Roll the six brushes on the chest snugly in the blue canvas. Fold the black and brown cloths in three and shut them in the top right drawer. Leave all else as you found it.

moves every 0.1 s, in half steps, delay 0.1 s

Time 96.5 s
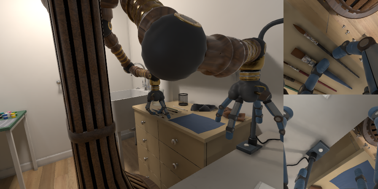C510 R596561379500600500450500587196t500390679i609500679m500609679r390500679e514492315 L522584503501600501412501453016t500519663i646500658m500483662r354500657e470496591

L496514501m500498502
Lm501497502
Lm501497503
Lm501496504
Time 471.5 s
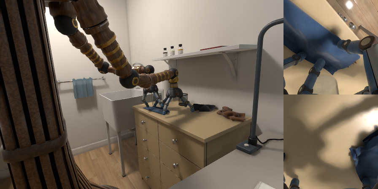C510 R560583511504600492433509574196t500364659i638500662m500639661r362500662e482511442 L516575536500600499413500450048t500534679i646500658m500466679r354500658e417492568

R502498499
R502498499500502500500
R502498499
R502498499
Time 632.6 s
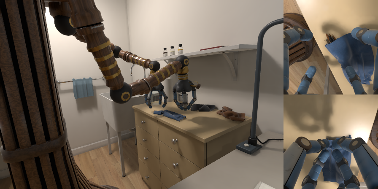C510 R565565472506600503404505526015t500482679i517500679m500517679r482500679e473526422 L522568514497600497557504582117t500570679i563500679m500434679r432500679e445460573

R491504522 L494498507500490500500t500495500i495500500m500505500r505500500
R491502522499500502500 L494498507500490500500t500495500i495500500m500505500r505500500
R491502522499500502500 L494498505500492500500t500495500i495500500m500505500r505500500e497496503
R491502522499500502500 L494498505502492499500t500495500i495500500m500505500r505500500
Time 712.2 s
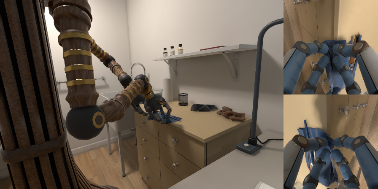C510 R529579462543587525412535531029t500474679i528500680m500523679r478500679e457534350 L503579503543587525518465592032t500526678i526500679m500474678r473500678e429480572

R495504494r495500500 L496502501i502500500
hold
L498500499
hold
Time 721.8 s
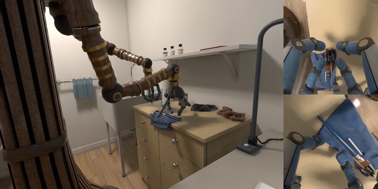C510 R553577480503600502445500583039t500471679i646500658m500530679r358500661e462526426 L517561528509599505526493596040t500530679i530500679m500470679r470500678e433452582

R502514494499498502500t500501500i500500499m500498500r496500497
R501516496t500503499i499500500m500496499r498500498
R501514496499500502500t500505498i496500503m500493497r502500502
R499512496t500499500i501500500m500501500r499500499
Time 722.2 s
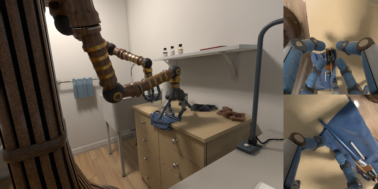C510 R553580480502600501444500583031t500475678i644500659m500525677r357500660e463526426 L517561528509599505526493596040t500530679i530500679m500470679r470500678e433452582

R499508498i501500500
Ri503500498m500506503
R499504496
Rt500503499i498500501m501501501r499500499
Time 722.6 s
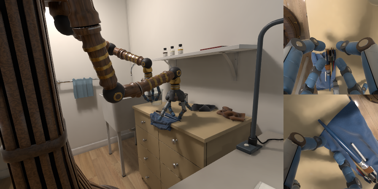C510 R553581480501600502444499583031t500472678i646500658m499523676r356500660e463526426 L517561528509599505526493596040t500530679i530500679m500470679r470500678e433452582

Rt500506498i495500505m501496499r503500502
R499504496498500499500t500507497i492500506m501494498r507500506
R499504498t500506497i492500506m501495498r509500507
Ri492500506r507500505
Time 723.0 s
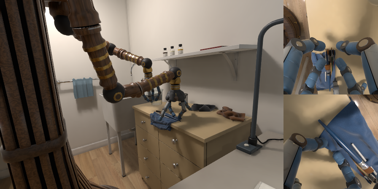C510 R553581480501600501444500583019t500479675i638500664m500517674r364500666e463526426 L517561528509599505526493596040t500530679i530500679m500470679r470500678e433452582

R498500499t500502500i492500506m500499500
R498500499i492500505r505500503
R496500499i492500505r506500504
R496500499t500501500i492500505m500499501r506500504
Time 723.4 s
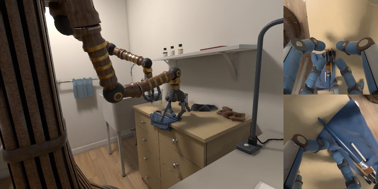C510 R553582480502600501444500583015t500481675i629500670m500516673r371500671e463526426 L517561528509599505526493596040t500530679i530500679m500470679r470500678e433452582

R498500501i492500505r505500503
Rt500502500i491500505r502500501
R498500499i494500503m501500501
R496500499t500502500r501500500
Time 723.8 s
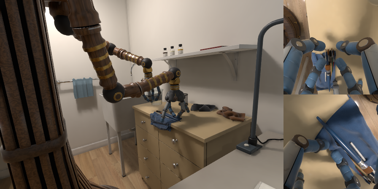C510 R553582481502600501444500583011t500483675i619500676m500513673r376500674e463526426 L517561528509599505526493596040t500530679i530500679m500470679r470500678e433452582

Ri497500501m500500501r502500501
R498498499t500502500i497500501m500500501r503500501
R498500501m500500501r504500502
R498500501t500502499m500499500
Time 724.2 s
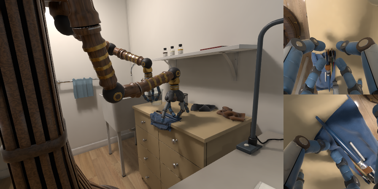C510 R552582481502600501444500583007t500485676i616500677m500512673r379500675e463526426 L517561528509599505526493596040t500530679i530500679m500470679r470500678e433452582

Rr504500502
hold
Rt500501500
hold
Rr501500500
R499496498m500500501
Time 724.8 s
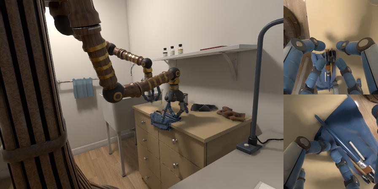C510 R552582481502600501444500583005t500487675i615500677m500511672r383500677e463526426 L517561528509599505526493596040t500530679i530500679m500470679r470500678e433452582

R499494498r501500500
R501490498r501500500
R502486499t500501500m500499500
R503482497
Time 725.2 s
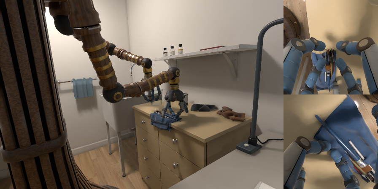C510 R553580481502600501444500583004t500487675i615500677m500511673r385500677e463526426 L517561528509599505526493596040t500530679i530500679m500470679r470500678e433452582

R503482497t500501500m500499500
R503482497t500495504i531500480m500507505r469500480e503492518
R503482497t500498504m500505506
R502482499i524500483m500503504
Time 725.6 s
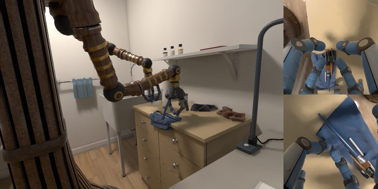C510 R553576481502600501444500583011t500484678i638500664m500515677r362500664e463525428 L517561528509599505526493596040t500530679i530500679m500470679r470500678e433452582

R502482499t500504501m500498502
R501486498t500505500i502500498m500495500r498500498
Rt500505500m500495500
Rt500505500m500494500
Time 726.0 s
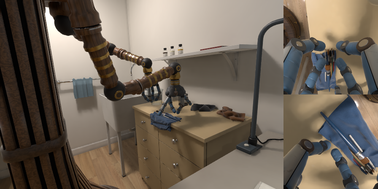C510 R554573481502600501444500583005t500489679i646500657m500513679r354500657e464524429 L517561528509599505526493596040t500530679i530500679m500470679r470500678e433452582

R499498498t500505500m500494500 Lt500497499i499500500m500501500r501500500
R502486492502496499500t500503499m500496498r500500501 L500498494t500492499i493500500m500507500r506500500
R507472483503490497500t500507496i496500504m500490494r504500503 L501500488t500487499i488500500m500512500r511500500
R515464471504482495500t500505498i494500506m500494497r506500505 L504502480t500488500i488500500m500512500r511500500
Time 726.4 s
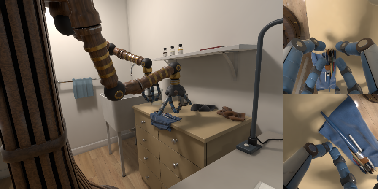C510 R554572481502600502442500582000t500492679i646500657m500509680r354500657e464525428 L517561528509599505526493596032t500525679i526500679m500473679r473500679e434452582

R521462464504474495500t500505498i492500506m500493497r508500506 L505504474499500502500t500495500r511500500
R526470460504470495500t500504498i495500504r505500504 L507504471t500496500i494500499m500506499r505500500
R529482457501468496500t500503498i499500501m500495497r505500504 L507504471t500499500i498500499m500502499
R529490457499468498500i504500497 L505504470499500502500t500497498i495500497m500505497r504500497
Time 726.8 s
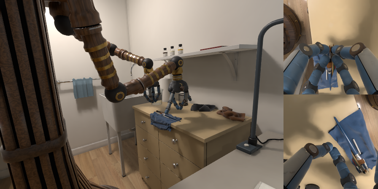C510 R560564472506600505425501566000t500493679i635500667m500509680r363500664e467527424 L519563522508600504526494596011t500515679i515500679m500484679r484500679e437455579

R531492457497468497500i505500496r501500501e520498495 L505504470t500499500i499500500m500501500r501500500
R534494456497466495500i502500498m500494497r501500501e520498495 L507504469t500499500i498500500m500502500r503500499
R533494458499466496500t500503498r502500502 L507504469500500500500t500497499i495500498m500505498r506500498
R533494458499470496500i500500499r504500503 L507504471499500502500t500493496i490500494m500510494r511500494
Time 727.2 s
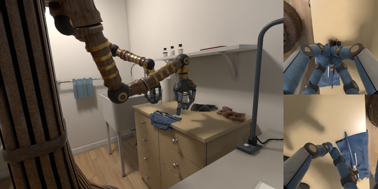C510 R567563464507600505412504547000t500493679i637500665m500509680r364500665e471527421 L520564516507600504526494596008t500514678i514500678m500486678r486500678e442457576

R533496460497472495500i502500499 L504504472t500501500i501500500m500499500r499500500
R526498468499476498500 L503502476t500499500i499500500m500501500r501500500
R519498477499482498500m500495497 L503502482t500499500
R510498486t500503498r501500501 L501500490i497500499m500503499r503500499
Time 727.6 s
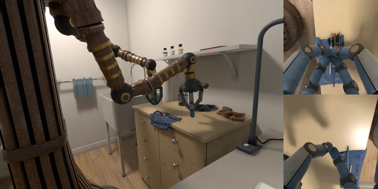C510 R574563457508600505404506529000t500493679i637500665m500508680r367500668e475527419 L521565511506600504526495596006t500513678i513500677m500487678r487500678e445458574

R502500492501498498500i499500500 Lt500497498i495500497m500505497r505500497
Lt500501501i502500501m500499501r499500501
Rt500503498i497500502m500496497 Lr498500501
Ri495500503r499500499
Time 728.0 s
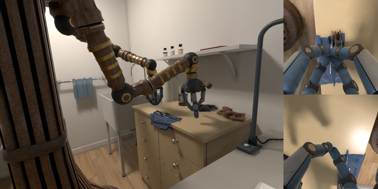C510 R575563456509599505404507526000t500492679i636500665m500508679r368500669e475527419 L522565511506600503526495596007t500514679i513500678m500487678r487500678e445458574

hold
Rt500499500m500499499r500500499
Rt500479507i494500504m500520507r505500503
Rt500443511i488500507m500559511r513500507
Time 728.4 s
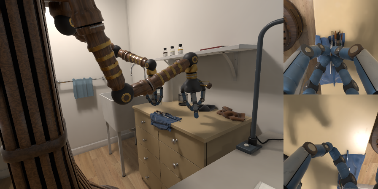C510 R575563456509599505404507526000t500491679i631500668m500509679r368500668e475527419 L522565511506600503526495596008t500514679i514500678m500486679r486500679e445458574

Rt500417504i482500509m500586504r519500509
Rt500426495i483500508m500577496r518500508
Rt500456491i489500504m500547491
Rt500478493m500524492
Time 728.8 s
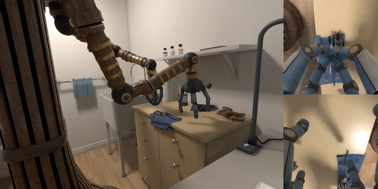C510 R575563456509599505404507526181t500399683i611500678m500599684r389500678e475527419 L522565511506600503526495596008t500514679i514500678m500486679r486500679e445458574

Rt500488496m500511495
hold
Rt500504499i497500500m500500498r503500500
Rt500515500i492500500m500493499r508500500 L501500488499500502500
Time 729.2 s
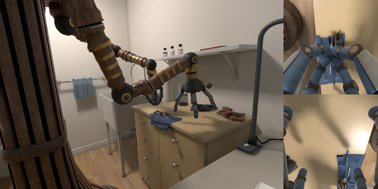C510 R575563456509599505404507526196t500388679i609500679m500610679r390500679e475527419 L522565511506600503526495596008t500514679i514500678m500486679r486500679e445458574

Rt500513500i488500500m500489500r512500500 L507500477
Rt500510500i488500500m500488500r511500500 L510500465499500502500e528504481
Rt500505500i488500500m500488500r511500500 L512502460498500501500e532506476
Rt500505500i488500500m500489500r511500500 L514508454498500501500
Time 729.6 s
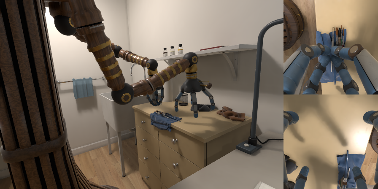C510 R575563456509599505404507526170t500405679i594500679m500595679r405500679e475527419 L524566504505600502526497596008t500514679i514500678m500486679r486500679e450459570

Rt500504500i488500500m500489500r511500500 L514512452499500504500
Rt500506500i488500500m500489500r511500500 L514514454499500504500
Rt500507500i488500500m500489500r511500500 L512516458498500501500
Rt500508500i488500500m500489500r511500500 L511518468498500501500
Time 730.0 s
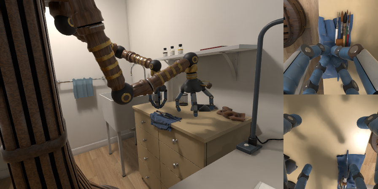C510 R575563456509599505404507526152t500411679i581500679m500583679r417500679e475527419 L527568496502600501526498597008t500514679i514500678m500486679r486500679e457463564

R498498499t500509500i488500500m500488500r512500500 L508520473499500504500
Rt500509500i488500500m500488500r512500500 L507524477
Rt500509500i488500500m500488500r512500500 L503528482
Rt500509500i488500500m500488500r512500500 L502530486498500499500e509516484
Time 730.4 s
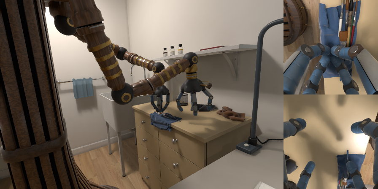C510 R575563456509599505404507526127t500422679i566500679m500569679r431500679e475527419 L529574490500600500526500597008t500514679i514500678m500486679r486500679e460467559

Rt500509500i488500500m500488500r512500500 L501532490
Rt500511500i488500500m500488500r512500500 L501528496
Rt500512500i488500500m500487500r512500500 L499522498
Rt500512500i488500500m500487500r513500500 L501512498
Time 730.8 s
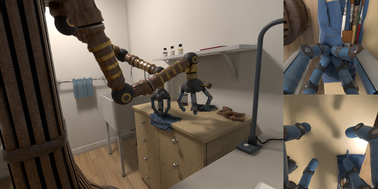C510 R575563456509599505404507526101t500434679i552500679m500555679r445500679e475527419 L529580489500600500526501597008t500514679i514500678m500486679r486500679e461471556

Rt500513500i488500500m500487500r513500500 L501502498
Rt500513500i487500500m500487500r513500500 L504500501
Rt500514500i494500500m500493500r511500500 L505500504
Rt500514500i494500500m500494500r506500500 L505500504
